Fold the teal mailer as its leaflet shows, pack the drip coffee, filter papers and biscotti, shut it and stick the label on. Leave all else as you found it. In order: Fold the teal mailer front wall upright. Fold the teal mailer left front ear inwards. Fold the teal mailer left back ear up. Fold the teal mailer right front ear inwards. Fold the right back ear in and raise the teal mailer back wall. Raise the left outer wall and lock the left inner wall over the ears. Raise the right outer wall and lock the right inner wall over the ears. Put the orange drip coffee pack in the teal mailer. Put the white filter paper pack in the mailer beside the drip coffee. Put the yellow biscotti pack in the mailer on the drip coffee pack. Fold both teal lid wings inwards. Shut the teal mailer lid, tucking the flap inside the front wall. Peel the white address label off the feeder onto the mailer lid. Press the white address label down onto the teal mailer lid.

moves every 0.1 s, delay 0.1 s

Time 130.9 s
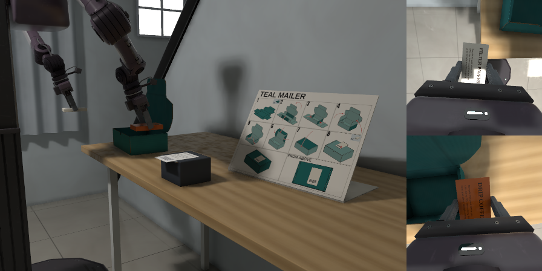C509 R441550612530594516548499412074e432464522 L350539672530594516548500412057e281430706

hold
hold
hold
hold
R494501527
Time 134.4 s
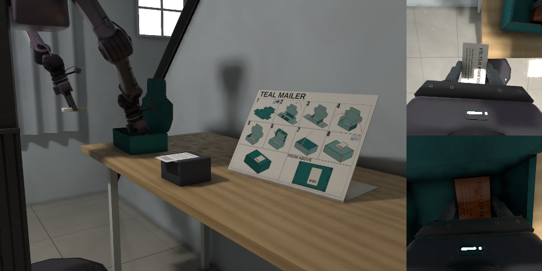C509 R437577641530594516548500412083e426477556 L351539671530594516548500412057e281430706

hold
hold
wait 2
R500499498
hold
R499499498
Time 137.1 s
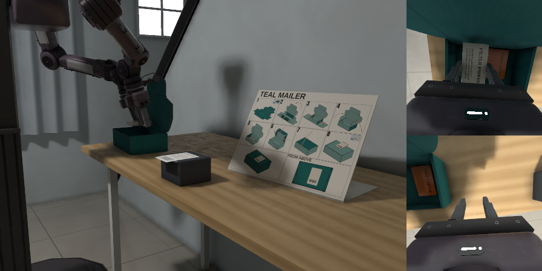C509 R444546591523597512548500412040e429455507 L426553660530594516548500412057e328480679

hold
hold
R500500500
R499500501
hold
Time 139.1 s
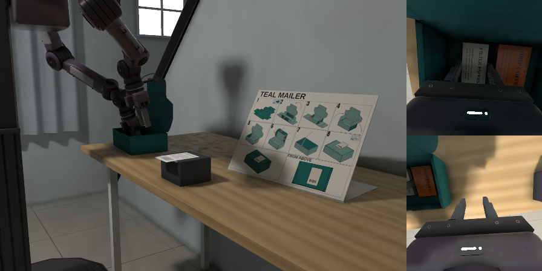C509 R444546591523597512548500412040e429455507 L426577660530594517548500412066e335481676

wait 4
L498499501
hold
hold
hold
R507490477497486498503 L498485500e496497507
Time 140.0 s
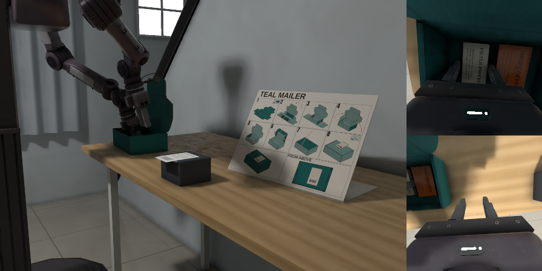C509 R444546591523597512548500412040e429455507 L426577660530594517548500412066e335481676

R515481455495471496506 L496469499e489496511
R517478447493461495500 L496457498e485497510
R515479448492456494505 L494451498
R516479450491455493500 L492445505
R516479451491454492503 L489443514
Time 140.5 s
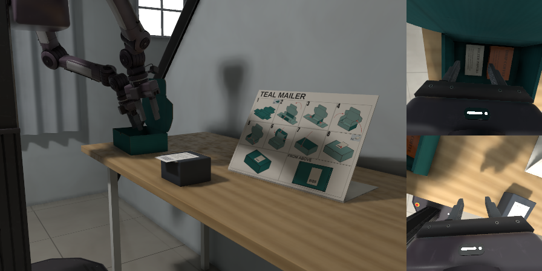C509 R454535561523596516595482475053e431421493 L423550660530594516548500412066e326480680

R516478452491454492500 L483447525
R516479452491455492504 L476453534
R516480453492457492500 L474458538e479511468
R515481455492458492503 L474463537500500500500e492514454
R515481455492458492500 L480476526e502512459
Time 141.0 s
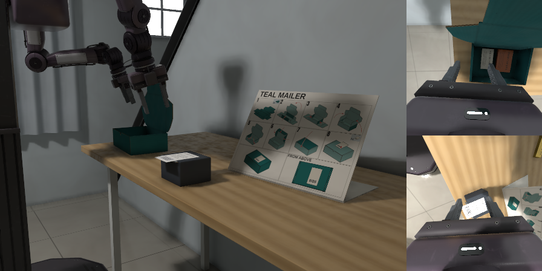C509 R463524536522596520578471556060e428391495 L412526679531594516548500412066e313485665

R516481452492456491504 L490492511500499501500
R516480451492455490500
R516479451492455490504 L499501501
R516479451491455489500
R515479451491455489503
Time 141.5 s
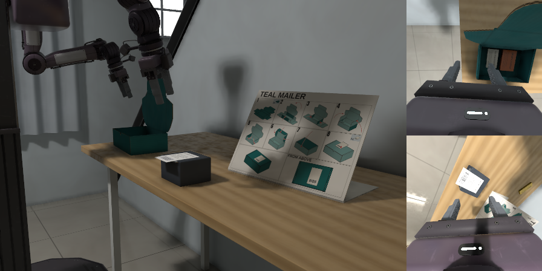C509 R473513508522595523502476597071e427377501 L411526680530594517548500412066e314486660

R515479451492455489500
R516479451492455488504
R517479450492456488500
R517479449492457489500
R517478447494468491500
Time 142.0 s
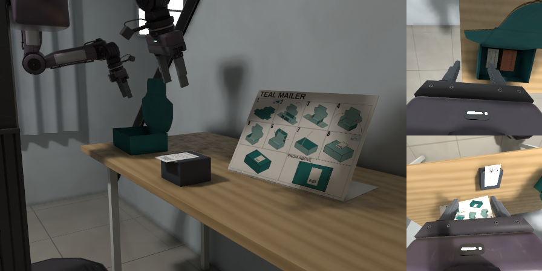C509 R483501480520594527427497568075e431378503 L411526680530594517548500412066e314486660

R517477445497484495500
R512482460499494498500
R504492484
hold
hold
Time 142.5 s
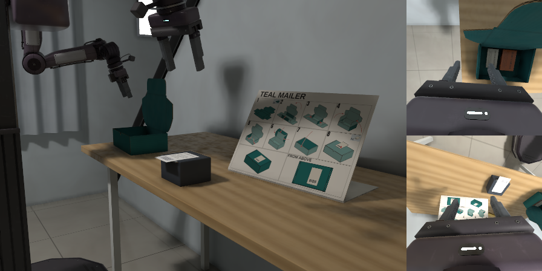C509 R487496467520594528420500560075e430384499 L411526680530594517548500412066e314486660

hold
hold
hold
R497499500
hold
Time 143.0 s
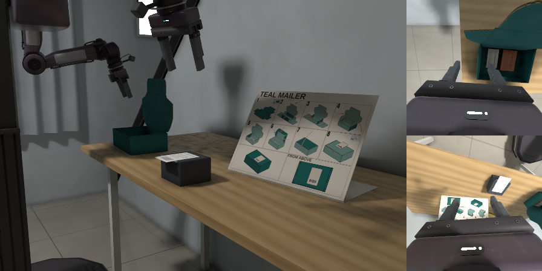C509 R487496467521594527421500561075e430384499 L411526680530594517548500412066e314486660

hold
hold
hold
B500499501
B501498507
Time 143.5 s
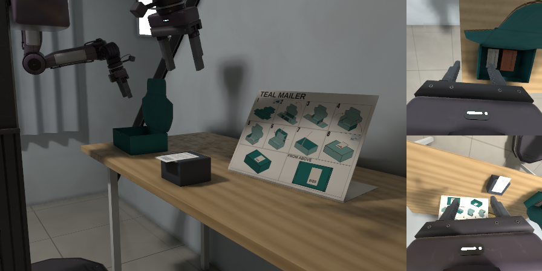C509 R488496467521594527420500561075e430384499 L410526680530594517548500413066e314486660

B501497517
B502496528
B503494538
B504493548
B504491556
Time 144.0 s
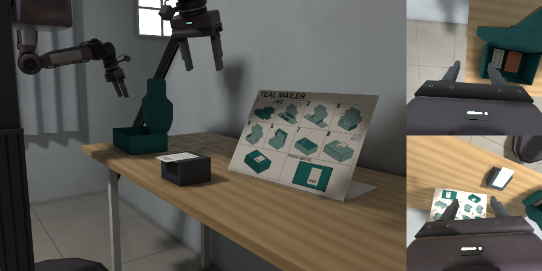C509 R506496487517594530413500549075e443384509 L400526687527594521560500420066e309486655

B505490562
B506489568
B506489573
B506488577
B507488578
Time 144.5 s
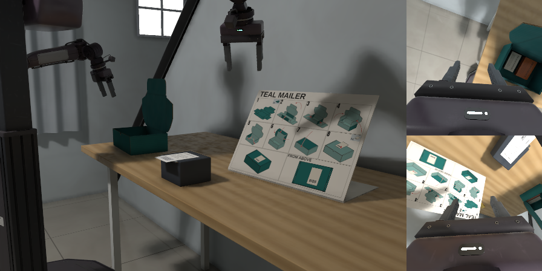C509 R532496528509594533404500526075e467384536 L381526696521594527578500437066e299486642

B507488578
B506488576
B506489574
B506489570
B505490564
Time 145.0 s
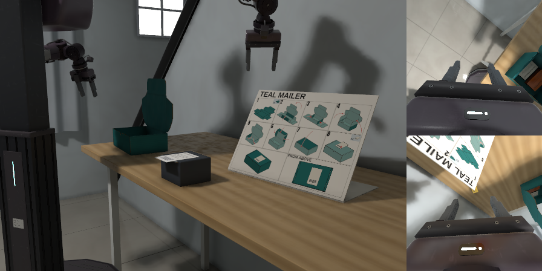C509 R549496587498594534400500495075e483384571 L353526700512594532593500464066e292486624

B504491556
B504493548
B503494539
B502495530
B501497520
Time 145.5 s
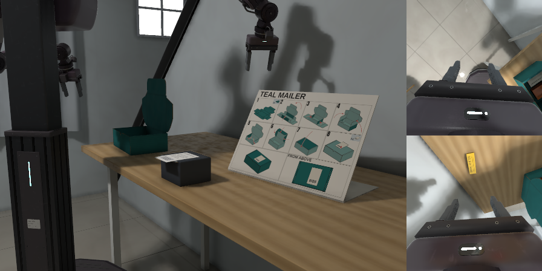C509 R550496618493594533402500480075e488384594 L339526699507594533598500479066e291486613

hold
hold
hold
hold
hold
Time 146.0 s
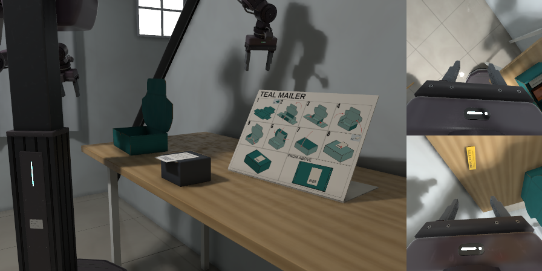C509 R550496619493594533402500479075e489384596 L338526699507594534598500480066e291486613

hold
R499502499 L499503499e501503501
R498508499e501511500 L499509499e501509501
R498515498e501518500 L498516499e501517501
R499521499e501523500 L499521499e497520502
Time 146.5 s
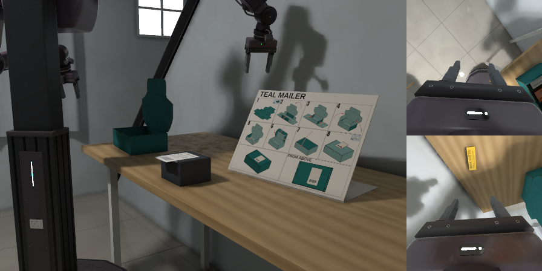C509 R550501619493594533402500479075e489388596 L338531699507594534598500480066e290490613

R499525499e502526500 L499526499e489518505
R499523499e501524500 L499524499e493519504
R499520499e501523500 L499521499e499521501
R499519499e501522500 L499520499e500520501
R498519499e501521500 L499520499e501520501
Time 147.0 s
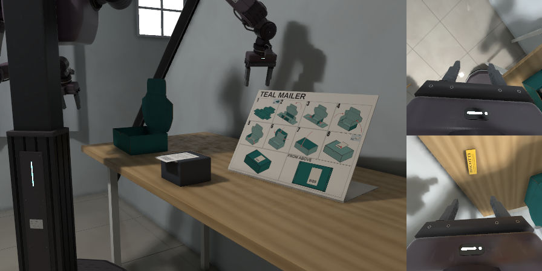C509 R550513619493594533402500479075e489401596 L339543699507594534598500480066e287501614

R499518499e500521500 L499519499e502521500
R499517499e500521500 L499519499e503521500
R499518499e500521500 L499519499e503521501
R499515499e499519500 L499515499e510523499
R498508499e499513500 L499509499e514519497
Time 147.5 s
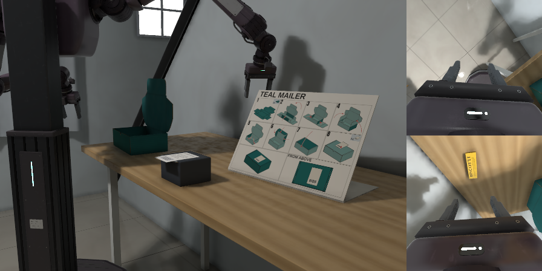C509 R550523619493594533402500479075e489411596 L338553699507594534598500480066e289513613

hold
L499499499
hold
hold
hold
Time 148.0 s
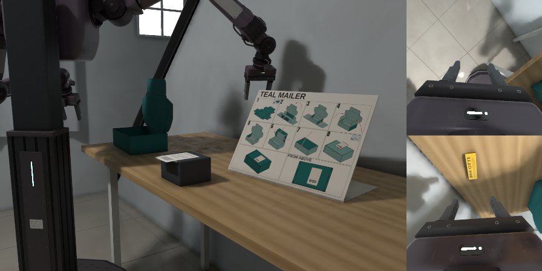C509 R550524619493594533402500479075e489412596 L338554699507594534598500480066e291515612

R501521498
R502542496
R502551494500501500500
R503549494
R501549495
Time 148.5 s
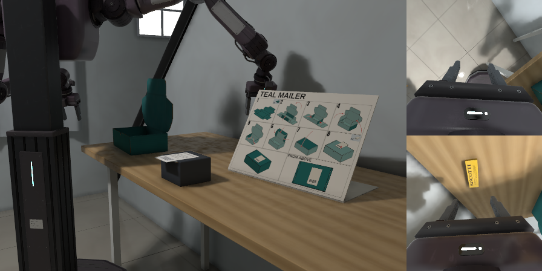C509 R552547617493594533402499480075e493429594 L339554699507594534598500480066e291515612

R500545495
R500527496
hold
hold
hold
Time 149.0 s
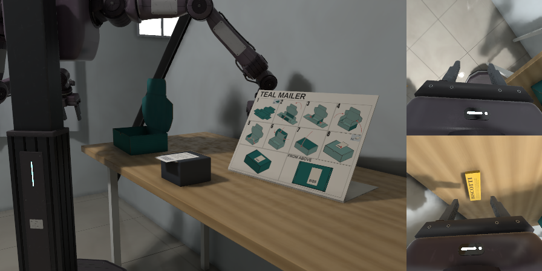C509 R552557616493594533402500480075e494440592 L338554699507594534598500480066e291515612

hold
hold
hold
R498499500
hold
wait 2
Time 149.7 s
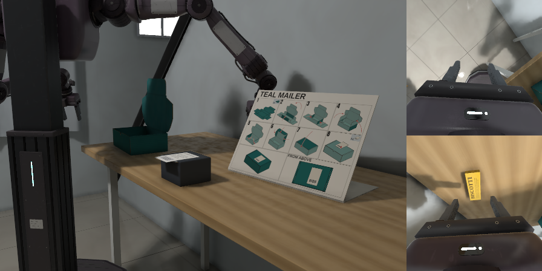C509 R552557616493594533402500480075e494440592 L338554699507594534598500480066e291515612

R497509505500500500497
R496521510500500500493
R497526512500499500500
R498525511500499500489
R497524506
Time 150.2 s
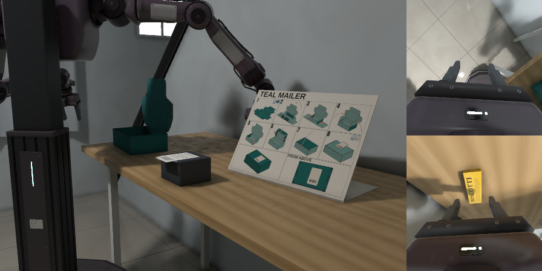C509 R551568621492594533402499479064e494450590 L339554699507594534598500480066e291515612

R497523501500500499496
R498518498
R498513499500500500494
R499507499
R499503499
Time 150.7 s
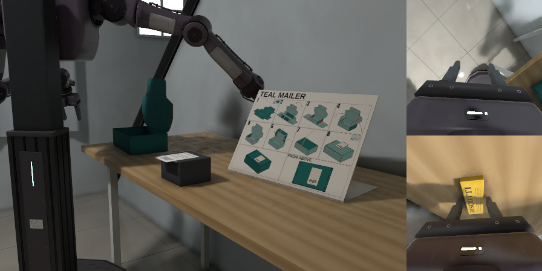C509 R551577622492594533402500479054e491462591 L339554699507594534598500480066e291515612

hold
hold
R498498499500500499484
hold
hold
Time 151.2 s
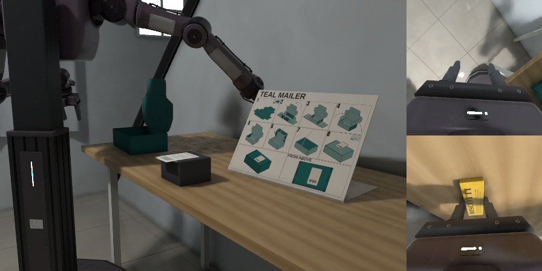C509 R551578622493594533402500479041e491462591 L338554699507594534598500480066e291515612

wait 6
R498498499
hold
hold
R499487498 L510501504506518505497e467489519
R498474499 L520503508511536510495e438475540
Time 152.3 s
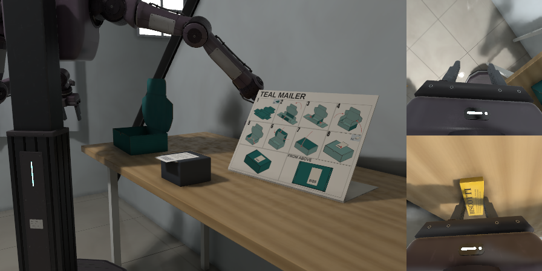C509 R551576622493594533402500479041e492459591 L341554700508593536595504469066e285513616

R493457503 L518503508514542513500e440465548
R483447508 L516499507515542515500e454463546
R470448515500502501500 L514495506515541516497
R460456521500505501500e493438514 L512491505515541518494
R455463524500506500500 L510488504515540519500
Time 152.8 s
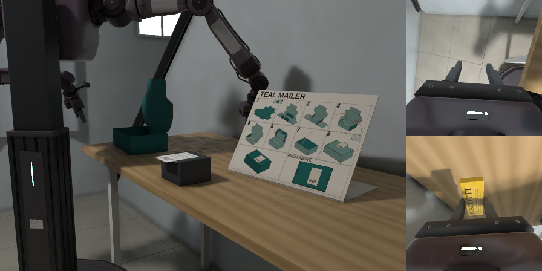C509 R542554627494594533402500481041e493426596 L349554704514585550548538421055e262494639

R453466525500506500500 L508487503514539520497
R451467525500507501500 L507487502513539522500
R451467526500507501500 L506487501512539523497
R452467526500506501500 L506488501510539523500
R452467526500506500500 L505489501508539523497
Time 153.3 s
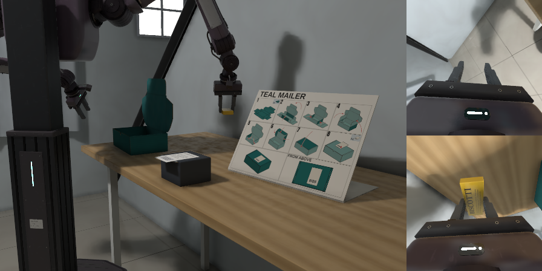C509 R516535642498594533400500494041e482401599 L354547705522579557466561428049e259482651

R452467526500507500500 L505491501507539523500
R451468526500507501500e479474493 L505492500506540522500
R452468526501506501500e487486477 L505493499504540521500
R452467525501506500500e496498464 L505494499503541521495
R452467525500507500500e505511464 L505496498502542520500
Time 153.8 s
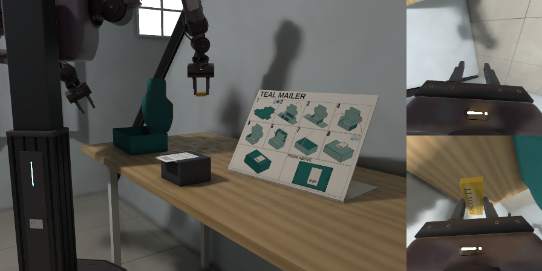C509 R488516658503594534400500508041e473389590 L358542706528585545406534494041e262475661

R453467525500506500500e509516478 L505496498500542518500
R454467526500506500500 L505496498499543516500
R453467526500506500500 L506496497499544514500
R452468527500504501500 L505495496498544512500
R454470524e506502524 L504493495497541509500
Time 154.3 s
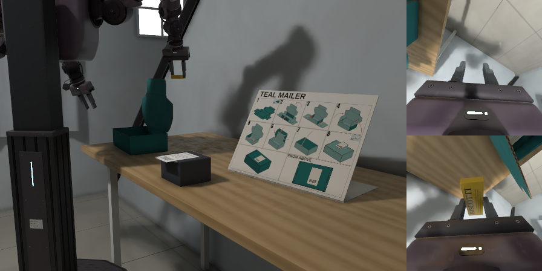C509 R462498673507594533402500519041e475392588 L361540705529594520427508568041e270467671

R471481514e507506517 L502495496498526505500
R490492504e504504508 L501498497
Re501501503
hold
hold
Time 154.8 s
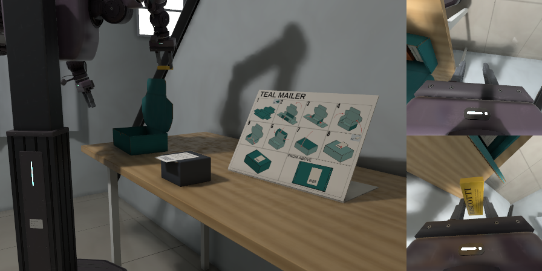C509 R455493677506594533402500519041e477393592 L362539704528595511444507583041e272465673

hold
R499500500
R500500500 L499500500
hold
hold
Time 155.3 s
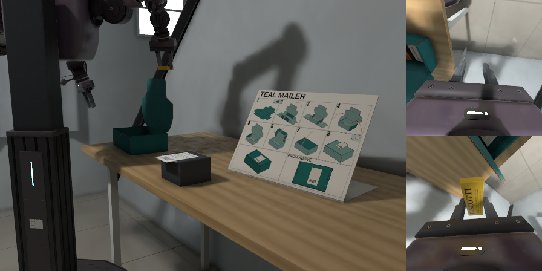C509 R456493678506594533402500519041e477393592 L362539704528595511444507583041e272465673

hold
hold
B500501498
B500505490
B500511480
B499518469
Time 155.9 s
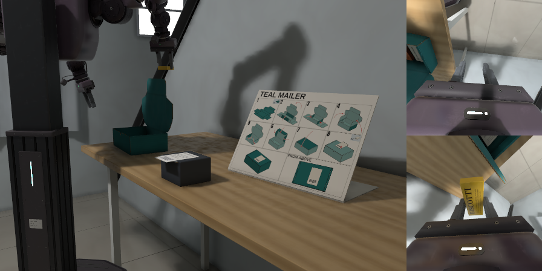C509 R456494676507594533402500521041e475393589 L363539704529595511446507584041e273465676

B499523460
B500528451
B500532443
B500536436
B501539431
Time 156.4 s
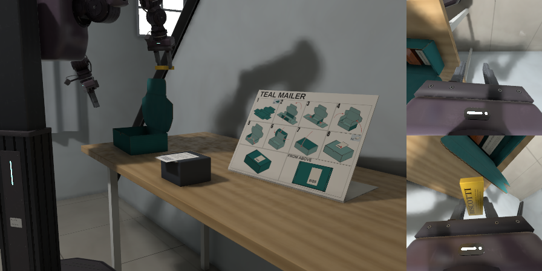C509 R456493659513594531408500538041e457393569 L369539704530595506462507592041e276465694

B501541427
R498499500 B501542424
B501543422
B501543421
B501543423
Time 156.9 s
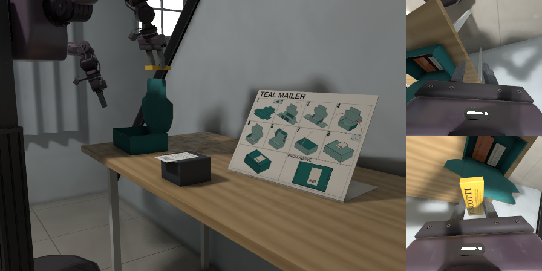C509 R449493631522594526424500565041e425394547 L381539701530595496493507600041e288465719

B501541427
B501539431
B500536436
B500532442
B500527450
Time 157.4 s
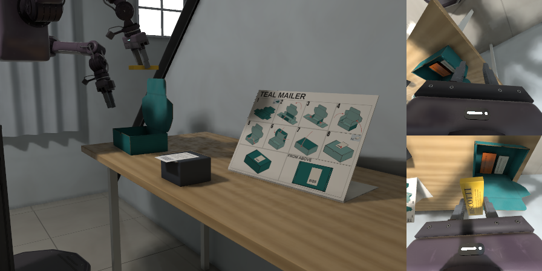C509 R438493614528594520442500581041e392394536 L389539697529595489517507598041e304465738

B500522460
B500517469
B500511479
B499506490
hold
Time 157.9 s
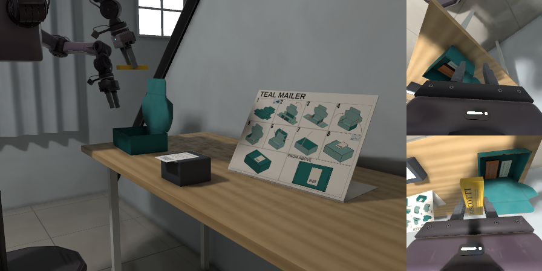C509 R431493605530594516453500588041e379394534 L392539694527595485529507596041e312465744

hold
hold
hold
hold
hold
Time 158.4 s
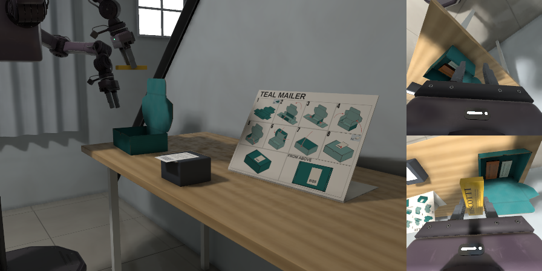C509 R431494605530594516453500588041e379394534 L392539694527595485529507596041e312465744

hold
hold
R502500499501501501500
R521503494508504505500
R541507490517507510500
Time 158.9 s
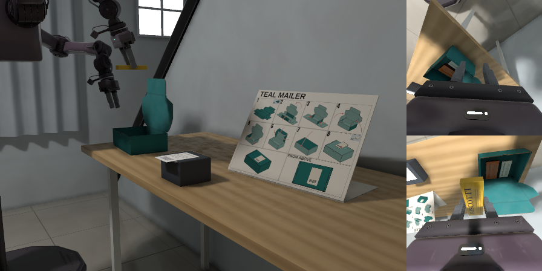C509 R432494604528594518454497589041e379396532 L392539694527595485529507596041e312465744

R544513491524511515500
R535518496529514518500
R510522507531515519500e507544481
R485526519530514519500e501535485
R467528527523511514500
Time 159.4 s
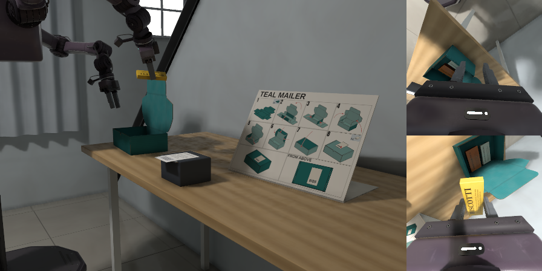C509 R447505605508577563489438577041e383418521 L393539694527595485529507596041e311465744

R460531529514507509500
R463536530505503503500
R470542529497499497500
R483546528487494491500
R494547525479490487500
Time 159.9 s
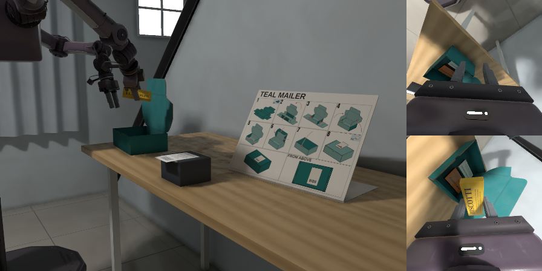C509 R431525620507573568494432573041e389437521 L392539694527595485529507596041e311465744

R503544524474488484500e523587527
R509540526472487482500e527579545
R511537532471486481500
R510537536469486480500
R506525529476489484500
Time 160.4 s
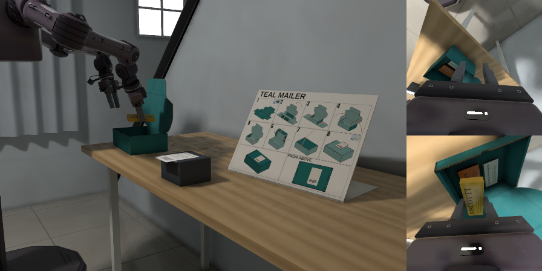C509 R436551637525594524457488590041e403477547 L392539694527595485529507596041e311465744

R502508514
R500500500498499498500
R499499497
hold
R500504500
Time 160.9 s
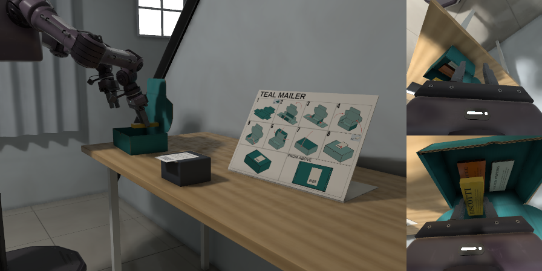C509 R436553641530594517452500588041e404480555 L392539694527595485529507596041e311465744

R500511501
R499521500500499500500
R499529500
R499530499
R499525499
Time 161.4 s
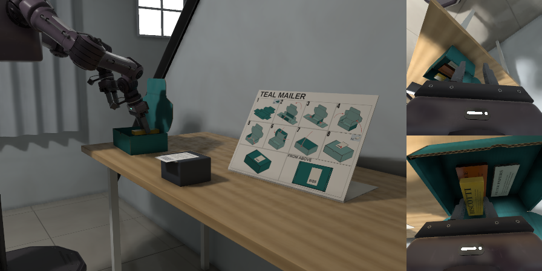C509 R436564641530594517451500587041e403483555 L392539694527595485529507596041e311465744

R499519500
R498514500
R498508500
R499501500500500500509
hold
